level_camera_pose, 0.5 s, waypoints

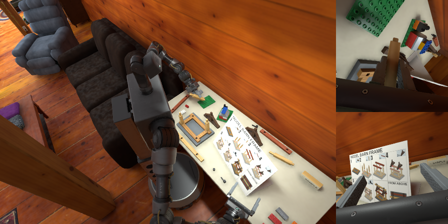R 197 1092 297, 65 7 76, 75 12 -65, 110. L 23 1219 1096, 45 72 -53, 68 -66 -33, 21. Base. Camera 2105, -15 77 62, 98 19 0
R549773324565507576575512435110 L506805524545572447568434467021 B500500500

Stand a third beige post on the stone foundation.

L495801506540575447592471527000
